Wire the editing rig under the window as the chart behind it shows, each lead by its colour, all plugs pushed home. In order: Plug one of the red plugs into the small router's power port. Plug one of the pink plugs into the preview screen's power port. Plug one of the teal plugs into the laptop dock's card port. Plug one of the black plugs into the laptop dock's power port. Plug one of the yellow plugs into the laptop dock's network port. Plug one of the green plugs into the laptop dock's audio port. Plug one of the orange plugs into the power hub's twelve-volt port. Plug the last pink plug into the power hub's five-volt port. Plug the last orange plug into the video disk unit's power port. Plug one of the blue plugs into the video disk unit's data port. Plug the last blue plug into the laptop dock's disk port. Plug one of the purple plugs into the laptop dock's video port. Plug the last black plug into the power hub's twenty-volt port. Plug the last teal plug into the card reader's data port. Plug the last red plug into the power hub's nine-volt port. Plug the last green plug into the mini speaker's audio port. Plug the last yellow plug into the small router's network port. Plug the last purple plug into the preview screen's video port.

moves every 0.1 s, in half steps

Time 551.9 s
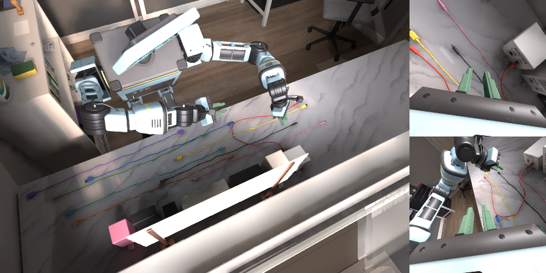C560 R524707409579538549528549417019e407670367 L600743412538591482458499409026e568711497

R513460458529534488500e478500489
R509470450526536494500e478502489
R504478440525538498500e475500489
R500488436523540501500e477498490
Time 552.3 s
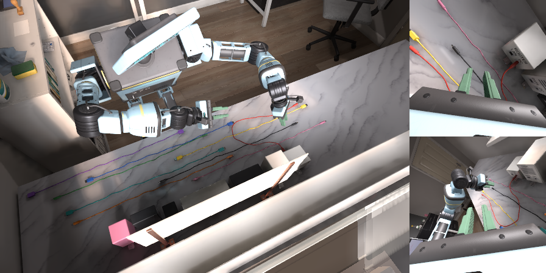C560 R526702399590527534511563423019e402670364 L600743412538591482458499409026e568711497

R492502430522542506500e478498492
R484516430519542511500e478500492
R475526431520542517500e474500491
R466536439519540521500e475498492
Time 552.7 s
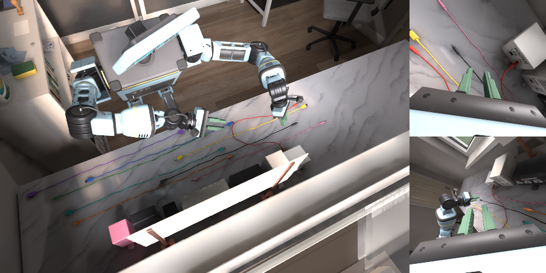C560 R522705382594533506478574437019e397670362 L600743412538591482458499409026e568711497

R456546444517538526500e477498493
R448552444514534530500e477494496
R438554443508534536500e474486499
R427556444507534541500e476484500
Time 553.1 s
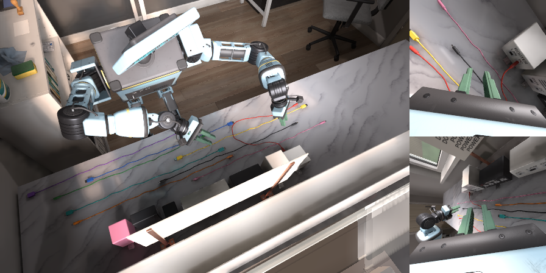C560 R509717370582555486446570453019e391669361 L600743412538591482458499409026e568711497

R423560452509538542500
R422562459512544542500
R422556464512546542500
R420548470508546539500
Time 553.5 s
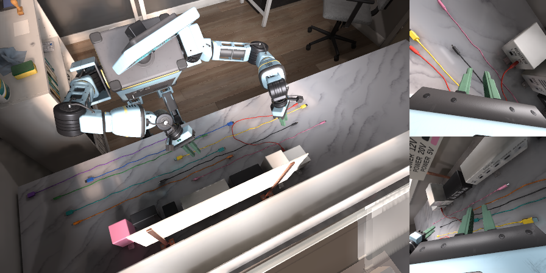C560 R492730361554578470416551481019e389665362 L600743412538591482458499409026e568710497

R417538476507544538500
R417530483505540536500
R420524489502536534500
R424518493502534531500
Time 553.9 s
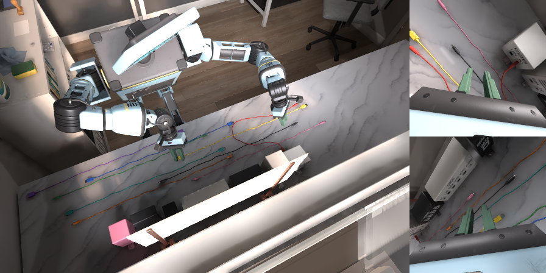C560 R474736358522590462404527509019e390662364 L600743412538591482458499409026e568710497

R430510495501530530500
R438504499499526526500
R446502501499524523500
R452500501499520520500
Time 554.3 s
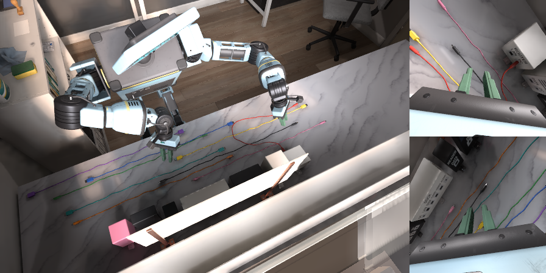C560 R461737358497592460404509527019e391660365 L600743412538591482458499409026e568710497

R460498500498516517500
R469498502500512513500
R477498502501508508500
R486498501500506506500
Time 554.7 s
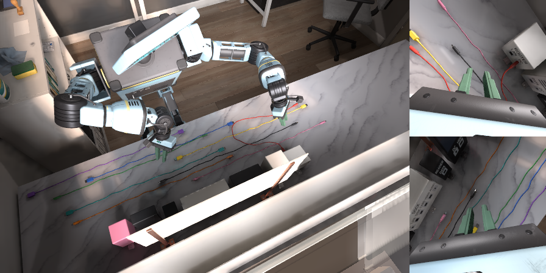C560 R454737358487591460406501535019e391658366 L600743412538591482458499409026e568710497

hold
hold
hold
R503502497500502500500
R507504492500508500500e512516495
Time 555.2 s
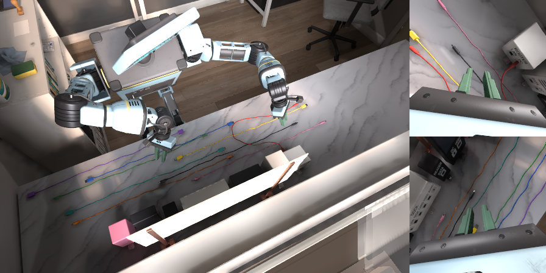C560 R454737358485591461407500536019e391658366 L600743412538591482458499409026e568710497

R517510483499522502500e525532490
R529516472499534502500
R540520463500544500500
R545524457500552500500
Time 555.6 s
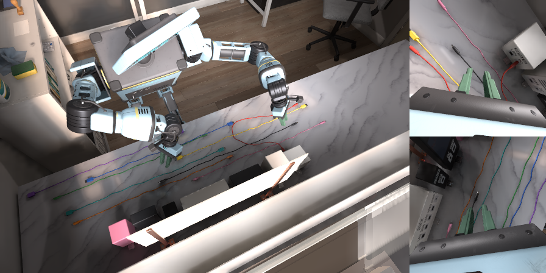C560 R460740352476591465418500557019e400666365 L600743412538591482458499409026e568711497

R548526454500554500500
R549524455497552500500
R544522461497548500500
R535518469498540499500
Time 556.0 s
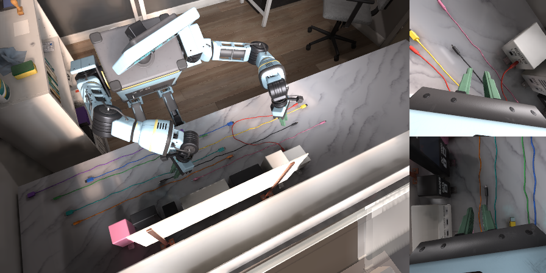C560 R470745343464590478446499584019e416678369 L600743412538591482458499409026e568711497

R521512479498526499500
R510506488498512499500
R504502495
hold
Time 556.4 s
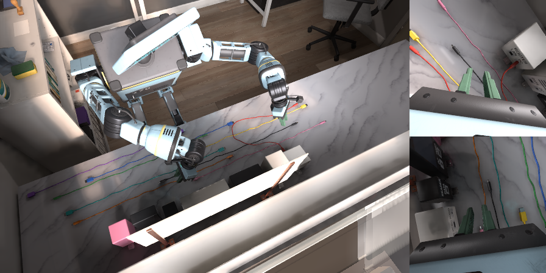C560 R473747340462591482458500591019e421683371 L600743412538591482458499409026e568711497

hold
B500502500
B499508500
B499517500
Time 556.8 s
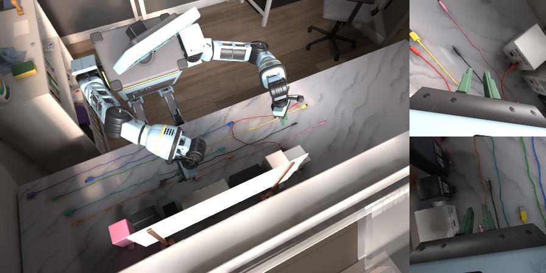C560 R475747341462591482457500590019e422683371 L601743413538591482458500409026e569711497

B499524501
B500528501
B500528501
B499526500
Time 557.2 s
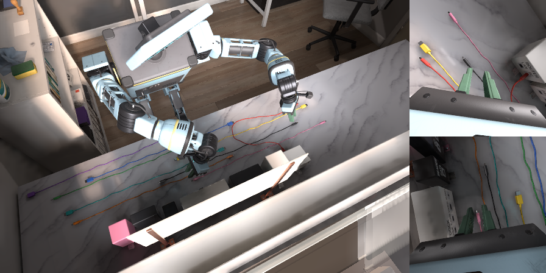C560 R486747346462591482457500590019e432683376 L613743419538591482458499409026e579711503

R500500500 B499520500
B500512500
hold
hold
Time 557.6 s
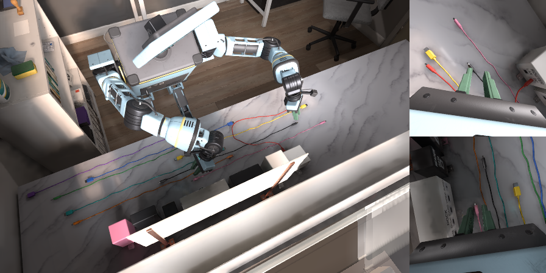C560 R491747349462591482457500590019e438683379 L617743421538591482458499409026e585711505

hold
hold
hold
hold
hold
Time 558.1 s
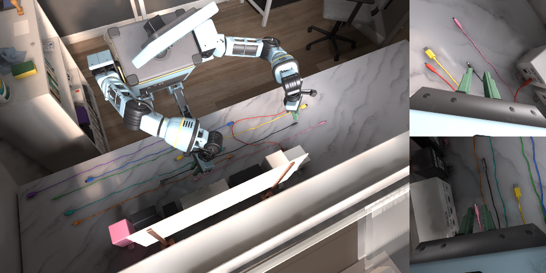C560 R490747348462591482457500590019e438683379 L617743421538591482458499409026e585711505

hold
hold
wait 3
R504514498
R508530494
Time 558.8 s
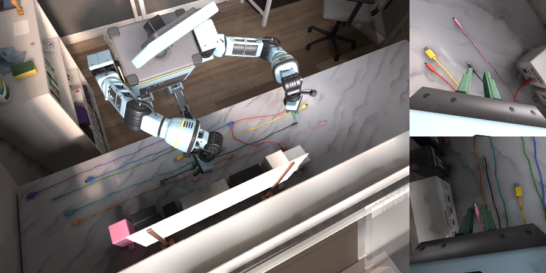C560 R491749348462591482457500590019e438684379 L617743421538591482458499409026e585711505

R512552492
R513566491
R510564495
R503550497
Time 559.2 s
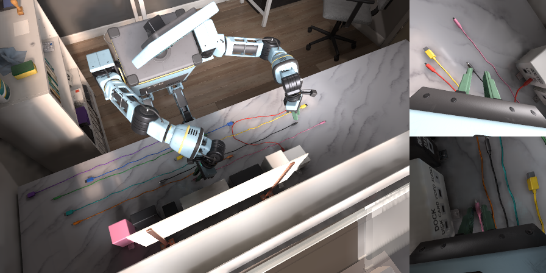C560 R493762347462591482457500590019e442694381 L617743421538591482458499409026e585711505

R500532500
R500518500
hold
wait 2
R500506500500500500480
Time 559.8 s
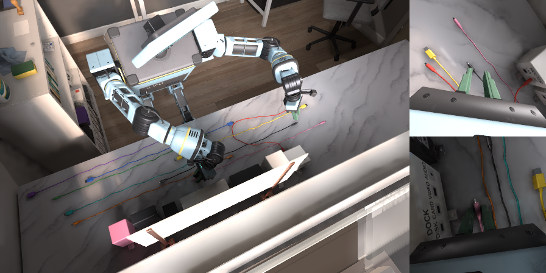C560 R493764347462591482457500590020e443696381 L617743421538591482458499409026e585711505

hold
hold
hold
R498502499 L497500497
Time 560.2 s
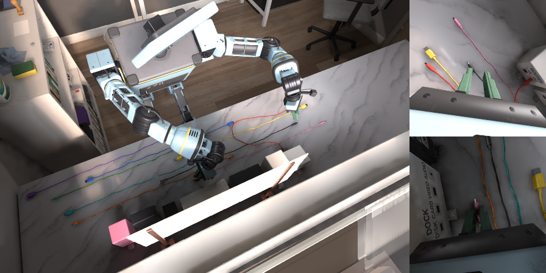C560 R493764347462591482457500590010e443696381 L617743421538591482458499409026e585711505

R500496500 L491500495500498500500
R499480502 L471502488500492500500
R495454506e491462495 L443502477500484500500
R486440504500494500500e479448487 L417504468500478500500
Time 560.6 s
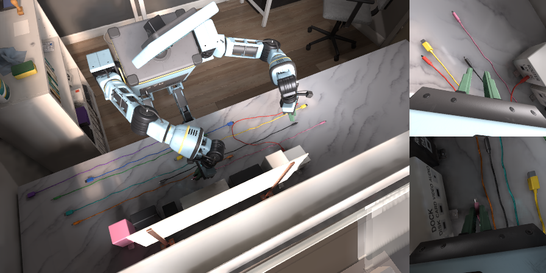C560 R493760347462591482457500590010e442692380 L610743419539591484464499407026e585712502

R476444495500484500500e462442480 L401504462500474500500e500514466
R461458484501470498500 L392504457500472500500e491524416
R444478473502456501500 L389504454503470500500e487518402
R432494465502446501500 L386508454502470501500e486494403
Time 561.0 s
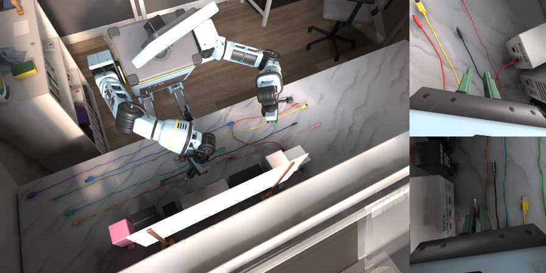C560 R484751344467591474438500579010e429681374 L587745410542591493483500401026e583716485

R431496461503442500500 L389502457500470500500e483466406
R431498464503442500500 L389504460502470501500e476462402
R431500464500442500500 L389504457502470501500e469454402
R429500463500440500500 L389506457500470500500e460446402
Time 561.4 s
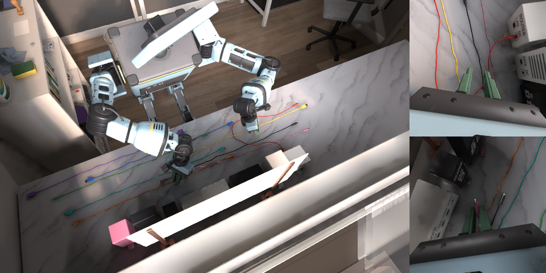C560 R469750336481591462410500545010e407674367 L563745400542591503506500400026e578708464

R431500464502440501500e384502481 L388504458500470500500e450440401
R431500464503442500500e380518486 L388504458499470502500e439438405
R431500464501442498500e380520494 L389506457499470502500e430436410
R432498465500442500500e387516505 L397504461499472502500e423436420
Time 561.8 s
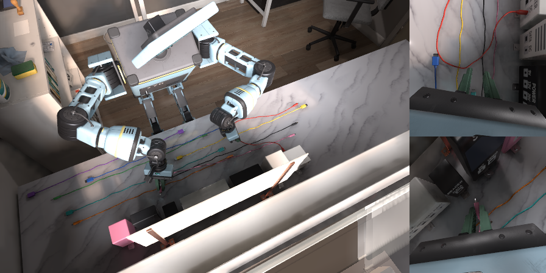C560 R454750328500591458400500501010e381676364 L539746391541590512528500404026e565695443

R434500466500442500500e439510506 L408504465500476500500e424442435
R441504465500448500500e407534512 L433502474500482500500e439456455
R454506465498456499500e421550508 L462502486499490502500e463472476
R472516465500472500500 L482502493499496502500e482484490
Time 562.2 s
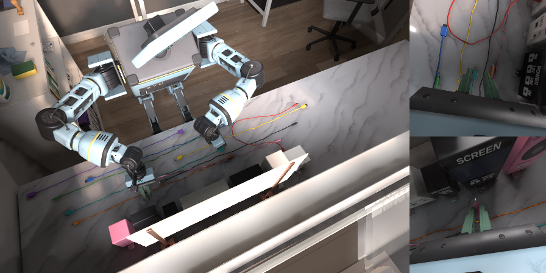C560 R441751320516591461407500463010e362682367 L523747385539590518541500409026e552685433

R498516469500486500500 Le495498496
R507516477
R506510484
R502508494
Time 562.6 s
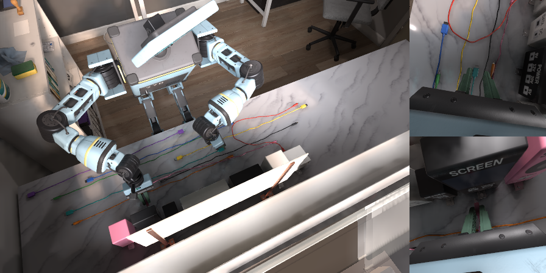C560 R441754315518591462410500457010e363684366 L523747385539590518542500409026e551685432

R501500498500500500500
hold
hold
hold
hold
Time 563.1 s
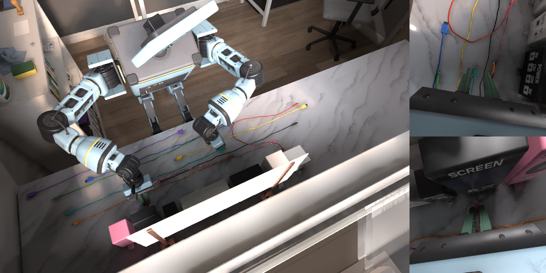C560 R441754314518591462410500457010e363684366 L523747385539590517542500409026e551685432

R505506494
R510512488
R510514485
R509512487
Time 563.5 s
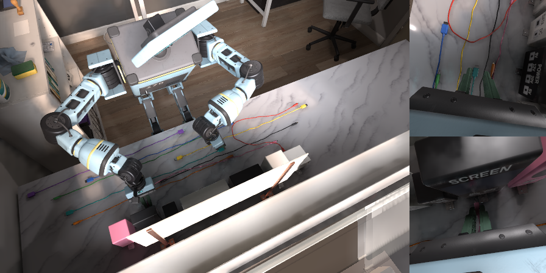C560 R443756312518591462409500458010e365686365 L523747385539590517542500409026e551685432

R507506485
R507502485
R506500487
R505500488499498502500
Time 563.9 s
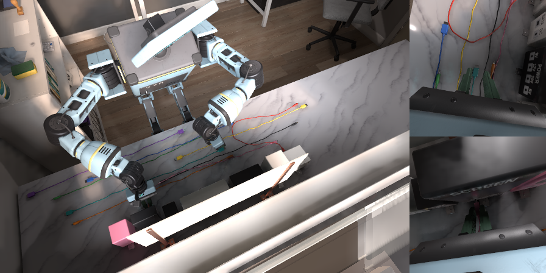C560 R444757310518591462410500457010e368687364 L523747385539590517541500409026e551685432

R505498488
R504498493498500499500
hold
hold
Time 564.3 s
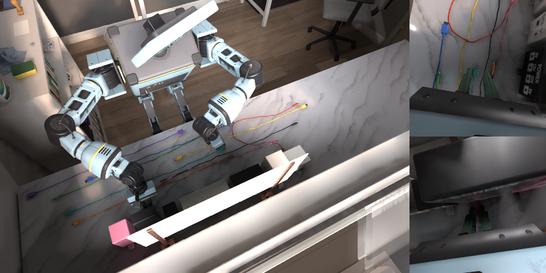C560 R445757309518591463410500457010e369687364 L523747385539590517541500409026e551685432

R507498485 L501514498e496494499
R511498478 L500530497502498501500e490488496
R510498477e513500498 L497552497e492510491
R507498485 L498566496e494528489
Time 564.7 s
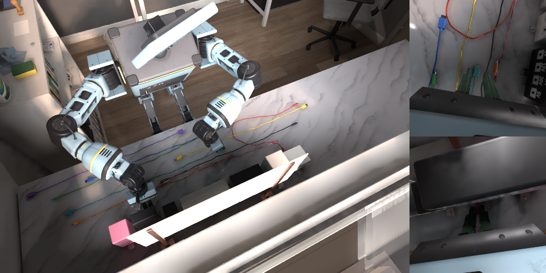C560 R445757308517592464410500457010e370688364 L522755385538591518542500409026e550685431

R504498493 L500568497
R500498497 L501552498
L501532498
R501498498 L500516500
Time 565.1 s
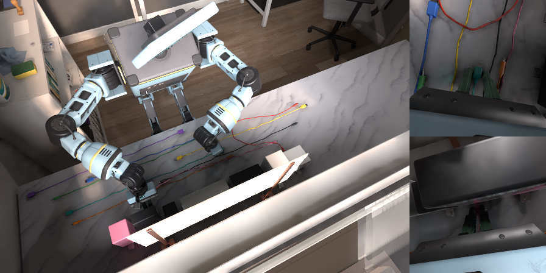C560 R445757308518591463410500457010e369687364 L523764384538590518543500409025e549691430

L500508500
hold
hold
R501498498498500499510 L500508500499500502475
hold
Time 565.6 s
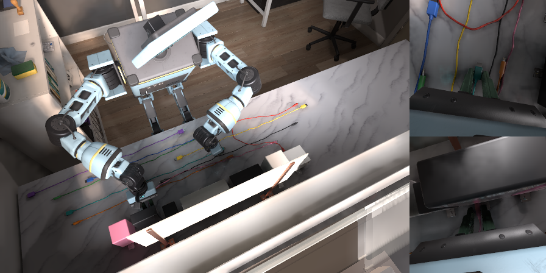C560 R445757308518591462410500457020e369687364 L522764385538591518542500409016e549691430

hold
hold
R500500500 L501504498500500500500
R500496500 L501500498
R496484507 L501482498
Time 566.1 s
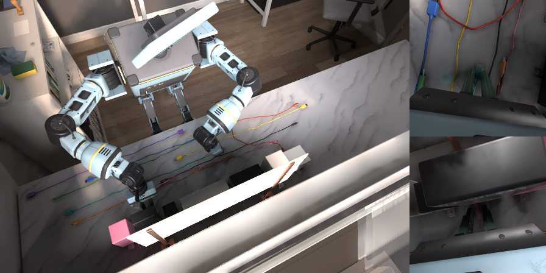C560 R445756308518591462410500457020e369687364 L522764384538591518542500409016e549691430

R490468521 L501456498
R487454542 L495440496500506500500
R489452565e467468517 L488442487500518500500
R499460581 L478458473500530500500
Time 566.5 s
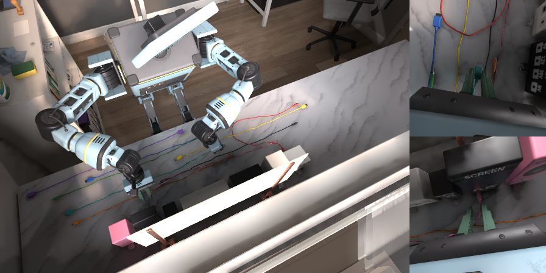C560 R443746319518590461410500457020e363682367 L521752382540591514534500406016e549685431

R511472589 L469478457500544500500
R514484573502502501500 L462492449501554498500e466492481
R512490545 L458498445500558500500e466494481
R509496521 L456498446500558500500e471496485
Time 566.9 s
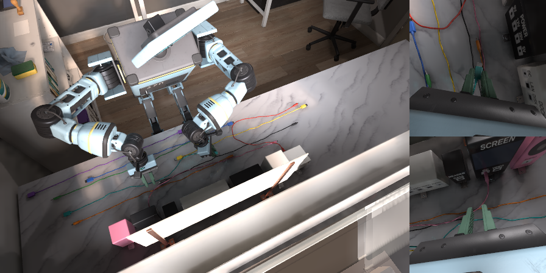C560 R445743332518591461409500458020e361678368 L512750371542591498494501400016e542683427

L456500446500558500500e471498485
L456500446500558500500e474498488
L456498444499560502500
L455498445499560502500
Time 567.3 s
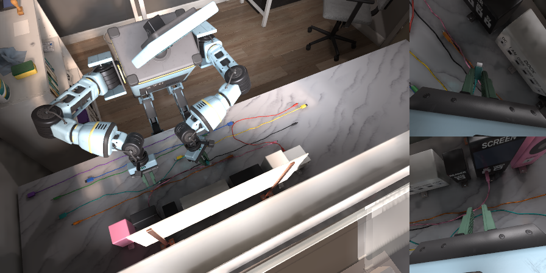C560 R446743332518591462409500458020e361678368 L503750359537591480452501412016e536683424

L456500446500558500500
L454500447500558500500
L455500448499558502500e484510491
L461502450497552500500e482506493
